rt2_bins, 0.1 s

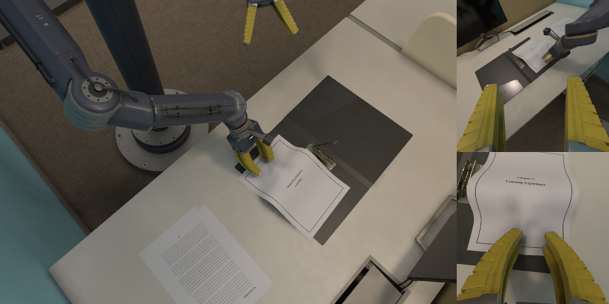R 701 66 768, 57 9 -82, 16 -99 0, 41. L 482 265 987, 75 -33 -57, -46 -88 -9, 110. Camera 927 -243 1718, -31 25 -92, 62 78 0

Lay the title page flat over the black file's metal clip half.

0 127 132 128 128 128 127 162 128 128 128 128 128 128 0
